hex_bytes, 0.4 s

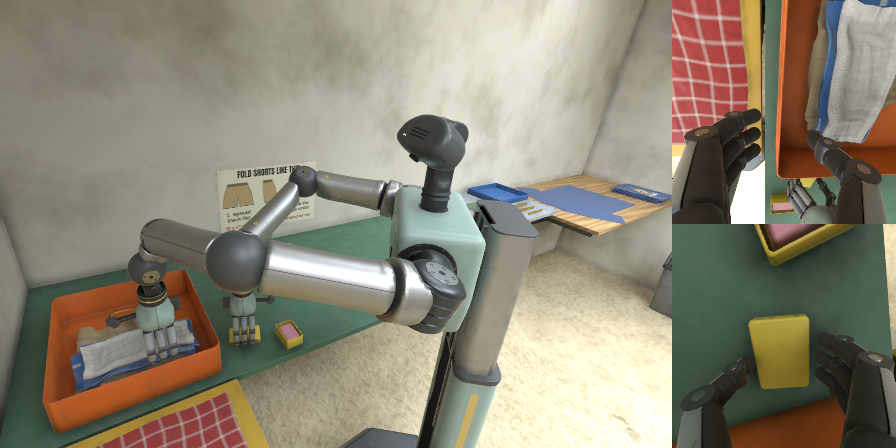R -238 802 901, 0 100 -1, 25 -1 -97, 69, tips 0 -43 145, 23 45 147, 0 44 146, -23 44 147. L -387 664 681, -5 100 8, -52 -9 85, 53, tips 0 36 145, 23 -35 147, 0 -35 147, -23 -35 147. Base. Camera 830, 3 42 91, 100 -7 0

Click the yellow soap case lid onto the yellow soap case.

80680785A8017EF80165680080380180080180080080380080080680080080080080080080092F800800800800800800800800800800800800800800800
